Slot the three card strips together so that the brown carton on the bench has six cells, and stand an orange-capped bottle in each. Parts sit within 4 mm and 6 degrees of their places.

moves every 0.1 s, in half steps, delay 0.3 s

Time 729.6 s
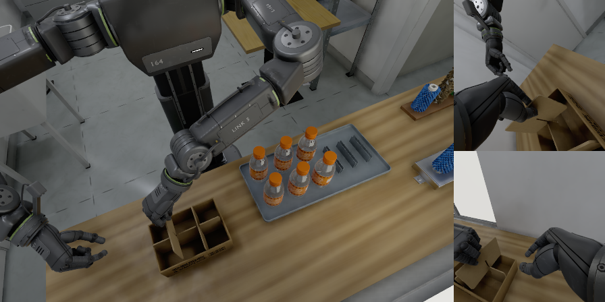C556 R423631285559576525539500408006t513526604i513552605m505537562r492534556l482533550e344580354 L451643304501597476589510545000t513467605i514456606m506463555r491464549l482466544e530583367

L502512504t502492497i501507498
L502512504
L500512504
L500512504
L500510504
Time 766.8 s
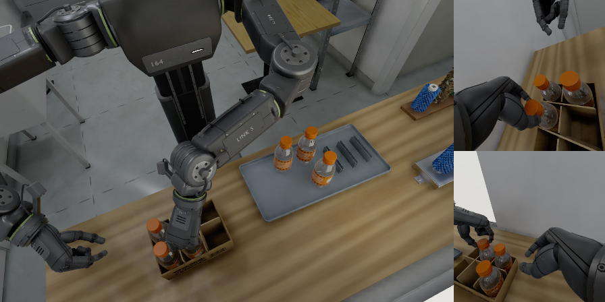C556 R423631285559576525539500408006t513526604i513552605m505537562r492534556l482533550e344580354 L464643293499600501536499593016t512481605i512442605m505462555r491465549l482466544e527593367

hold
Lt501494499i501504500
Lt500498500i500501500
L500502504t500501500i500499500
Lt500502500
Lt500502500i500498500
Lt500503500i500498500
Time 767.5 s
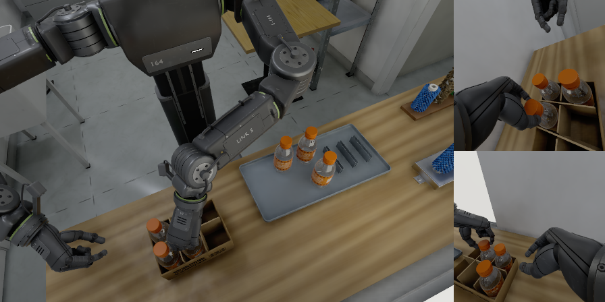C556 R422631285559576525539500408006t513526604i513552605m505537562r492534556l482533550e344580354 L464645293499600501536499593016t512481605i512441605m505462555r491465549l482466544e527594367

L502498502t500506500i500494500m500500501r500500501l500500501
Lt500505500i500495500m500501504r500500502l500500502
Lm500500505l500500503
L500496504m500500504
L500484504m500500503r500500502
L502468504m500501502l501501503
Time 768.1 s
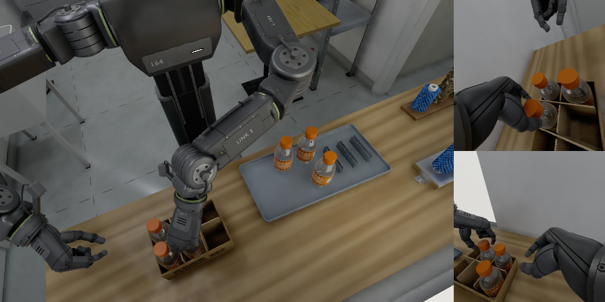C556 R422631285559576525539500408006t513526604i513552605m505537562r492534556l482533550e344580354 L464645293499600501536499593025t512487605i512435605m505463557r491465550l481466545e527594367

L504436504
L510412510502498500500m500500501r500500502
L531404531500494500500
L555416557500488500500r500500502e571454526
L580446578500486500500e595470544
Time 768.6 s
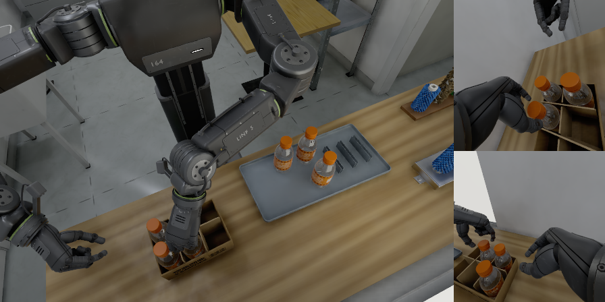C556 R422631285559576525539500408006t513526604i513552605m505537562r492534556l482533550e344580354 L464640293499600501536499593026t512488605i512434605m505464562r491465552l482467549e527592367

L594472592500482500500e601482556
L600492598500482500500r500501501e604496568
L602498600502480500500e600498576
Re502506498 L602502600502480500500e596498584
L602502600502482500500
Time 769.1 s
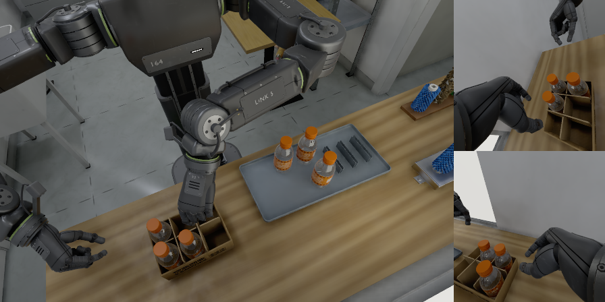C556 R423631285559576525539500408006t513526604i513552605m505537562r492534556l482533550e344580354 L475625304499600501528500596026t512488605i512434605m505463562r491465555l482467550e542584373

L602502602502482498500
L602500602502482498500
L602500602502480498500
L602500600502480500500
L602502600502480500500e555492631
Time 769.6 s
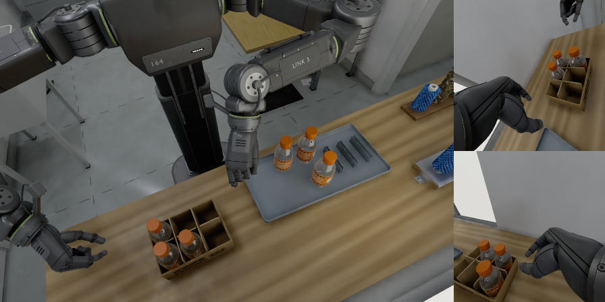C556 R422631285559576525539500408006t513526604i513552605m505537562r492534556l482533550e344580354 L497625324499600500515500599026t512488605i512434605m505463562r491466555l482467550e563583392

L600506600502482500500
L590522590500484500500
L574540574500486500500
L549550549502490498500
L527546525502494498500
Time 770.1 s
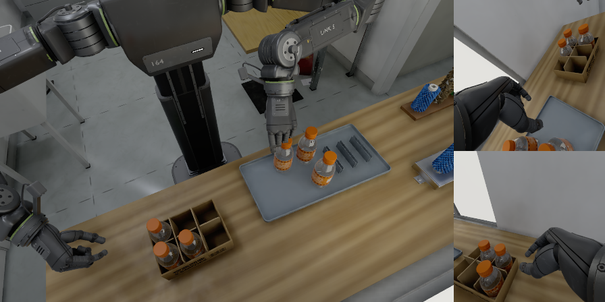C556 R423631285559576525539500408006t513526604i513552605m505537562r492534556l482533550e344580354 L518625345499600500500500600026t512488605i512434605m505463562r491466555l482467550e576583419

L508530510
hold
hold
hold
L500508504
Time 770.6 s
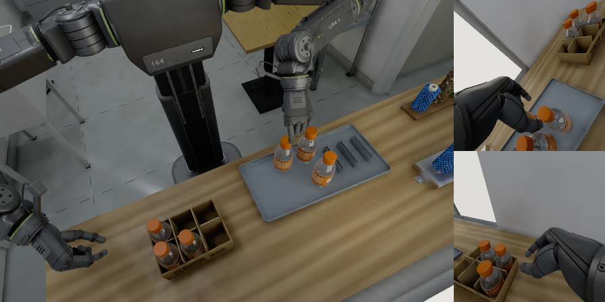C556 R423631285559576525539500408006t513526604i513552605m505537562r492534556l482533550e344581353 L529634355500600500494500600026t512488605i512434605m505463562r491466555l482467550e579585434

L500520502
L498538502
L498548502500502500500t500497500i500503500
L498546502t500495500i500505500
L500536502i500505500
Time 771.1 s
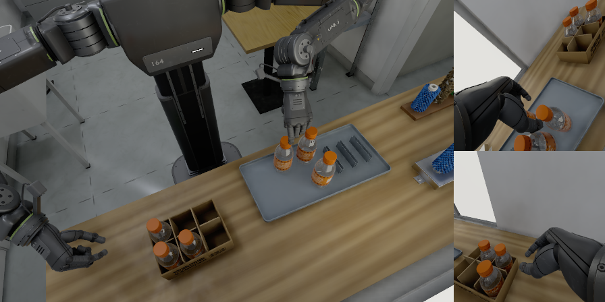C556 R423631285559576525539500408006t513526604i513552605m505537562r492534556l482533550e344580353 L529635355500600500493500600026t512488605i512434605m505463562r491466555l482467550e579586434

L500520504t500495500i500505500
Lt500495500i500505500
Lt500495500i500505500
L500500502t500499500i500503500
Lt501495499i501505499r500500499
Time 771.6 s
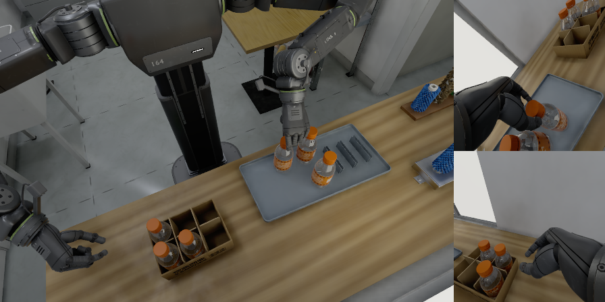C556 R423631285559576525539500408006t513526604i513552605m505537562r492534556l482533550e344580353 L528644355500600500494500600019t512483605i512439605m505463562r491466555l482467550e579589434

Lt501493498i501507498m500500497r500500497l500500498
hold
L500498502t501491498i501508498l501500498
L500488502m500500497r500500498l501499498
L498472502r500500498
L496444500t500493499i500506499m500500497r500500498l500500498
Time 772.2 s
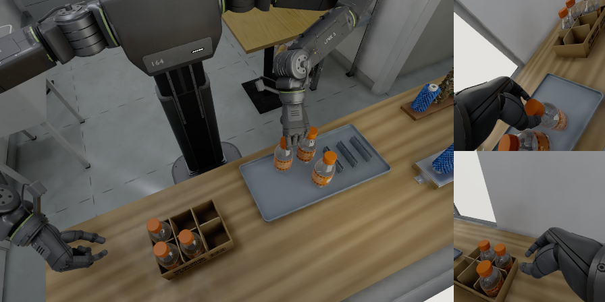C556 R423631285559576525539500408006t513526604i513552605m505537562r492534556l482533550e344581353 L528644355500600500494500600015t513481604i513442605m505463560r491466553l482467548e579589434

L490420494500502500500t500495499i500505499r500499498l500500499
L472402483500506500500r500499499e499462462
L451400469500510500500
L429418454500514500500m500500501
L411440442500516500500e473468385
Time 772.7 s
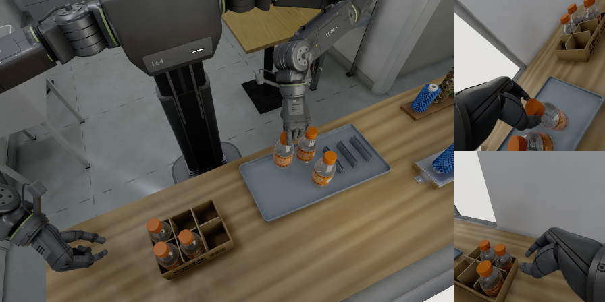C556 R423631285559576525539500408006t513526604i513552605m505537562r492534556l482533550e344580353 L528637355500600500494500600015t512481604i512442605m505463556r492466551l482466546e579587433

L401466434500518500500e463470375
L394484432500520500500t500493499i501507499e449472373
L392494432498520500500t500492499m500500499e441484379
L392500432498520502500i501508499r500499499l500500499e438494389
L392498430498520502500
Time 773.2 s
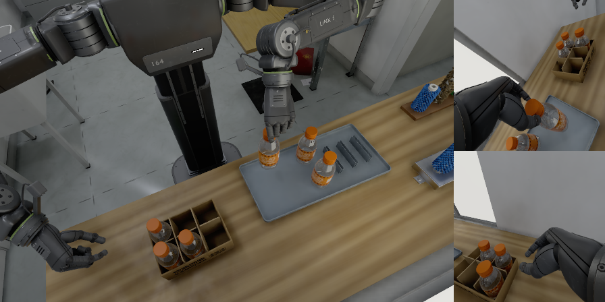C556 R423631285559577525539500408006t513526604i513552605m505537562r492534556l482533550e344580353 L513621344500600501504499600015t512481604i512442605m505463557r492466550l482466546e575580414

L394500430498522502500
L394500430498522502500m500499499
L394500430498520502500
L394500430498520500500e408500422
L394500430498520500500e402500428
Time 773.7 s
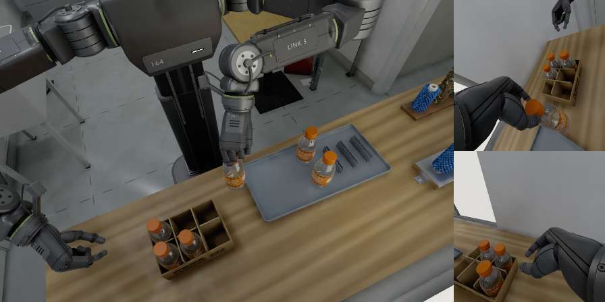C556 R423631285559577525539500408006t513526604i513552605m505537562r492534556l482533550e344580354 L490620329500600501519499598015t512480605i512442606m505463556r492465549l482466545e561577389

L401500434498520500500e405500438
L411500442498518502500
L433498455496514502500
L455500471
L480500484498504502500
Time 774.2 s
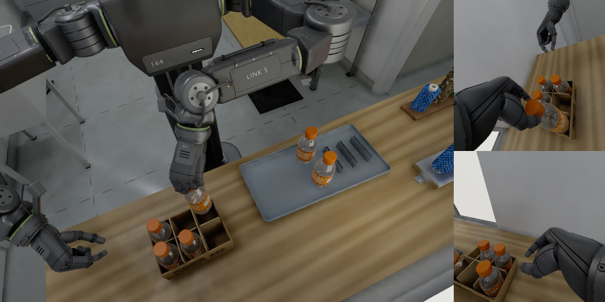C556 R422631285559576525539500408006t513526604i513552605m505537562r492534556l482533550e344580354 L467620314501600502534498594015t512481605i512442606m505462555r492465549l482466545e541577373

Lt501493499i501507499
Lt501495499i501506499m500501501
Lr500500501l501500501
L500498504498500500500m500501502
L500498504
